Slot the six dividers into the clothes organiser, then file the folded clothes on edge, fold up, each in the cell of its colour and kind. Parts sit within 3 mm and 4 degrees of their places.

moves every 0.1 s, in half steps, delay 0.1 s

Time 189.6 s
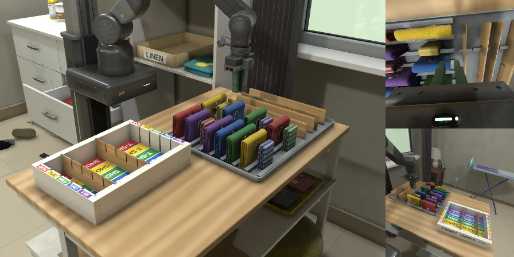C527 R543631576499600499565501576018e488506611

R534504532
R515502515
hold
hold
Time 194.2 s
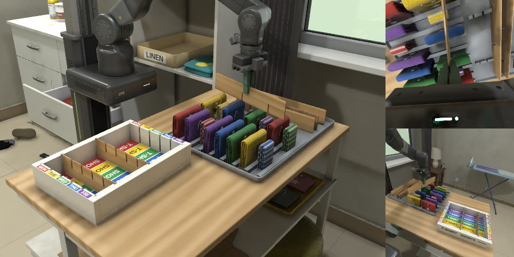C527 R544623549500600500582500558003e489511600

R418498432500536500500
R419498435500536500500
R421498436499534502500
R425498437499534502500
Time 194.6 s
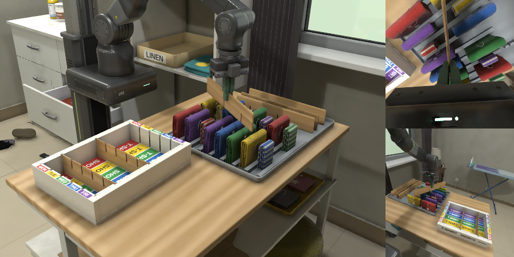C527 R527623534501600500594499534003e481508592

R426498438500536500500
R426498440500536500500
R426498440500536500500
R426498440499536502500
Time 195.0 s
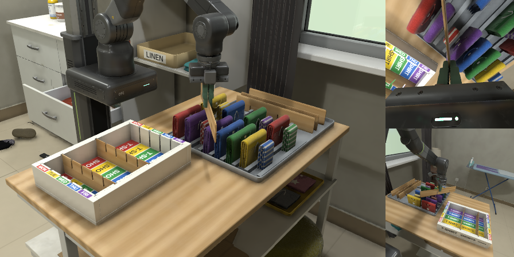C527 R511623520500600501600500507003e474508584

R424500439499536502500
R425498437498536499500
R423498436498536499500
R421498436499534502500
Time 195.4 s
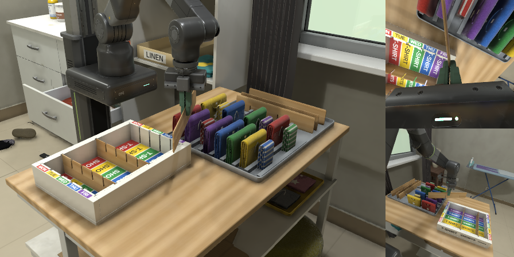C527 R495623506500600500598500479003e466509576

R420500433499534502500
R420500433500532500500
R421504436500530500500
R421510436498528499500
